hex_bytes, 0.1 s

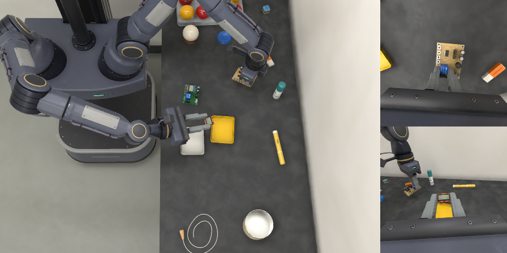R 82 1244 483, 93 26 27, 27 1 -96, 27. L 248 1340 683, 0 100 0, 50 0 87, 16. Camera 2182, 3 94 35, 100 -3 0

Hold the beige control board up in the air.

800800800800800800E3382578D7E07F97FD66DFFF
